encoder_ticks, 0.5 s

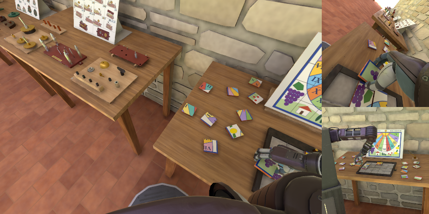R joints 81 130 -122 120 120 -34 -77, 164 -398 908, 1 0 -100, 81 59 1, 52, tips 13 8 104, 20 73 105, 5 72 105, -8 36 48, -18 35 44. Torso joints 721. Base. Camera 118 -17 1431, 56 -11 -83, -19 -98 0
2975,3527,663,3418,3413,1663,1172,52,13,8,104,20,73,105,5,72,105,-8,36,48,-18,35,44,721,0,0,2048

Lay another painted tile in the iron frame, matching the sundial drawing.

3024,3612,610,3355,3441,1520,954,37,13,16,104,20,70,105,5,67,105,-8,35,47,-18,34,43,721,0,0,2048
